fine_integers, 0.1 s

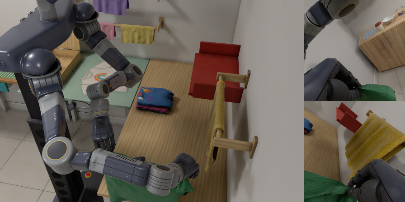R 595 -336 1147, 13 24 -96, 42 87 28, 0, tips 16 43 125, 22 55 126, 3 51 125, -13 47 121, -28 49 109. L 284 -300 1146, 9 -26 -96, -33 91 -27, 0, tips 14 -38 125, 21 -50 126, 2 -48 126, -13 -47 121, -27 -49 109. Base. Camera 591 -945 1982, -13 75 -64, 99 17 0
59523,-33630,114713,6822,29658,4147,0,1578,4299,12479,2183,5477,12647,304,5122,12503,-1289,4722,12138,-2804,4859,10915,28384,-30011,114638,-5280,30211,-4185,0,1440,-3799,12476,2128,-4996,12553,207,-4754,12561,-1287,-4725,12117,-2707,-4886,10873,0,0,0

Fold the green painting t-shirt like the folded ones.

59455,-33698,116707,6823,29654,4151,0,1953,7776,10574,1923,3332,11649,492,4237,12010,-1289,4716,12138,-2797,4855,10916,28393,-30053,116573,-5282,30212,-4200,0,1911,-7285,10733,1916,-3110,11682,462,-3844,12026,-1284,-4711,12110,-2707,-4930,10920,1,-2,0
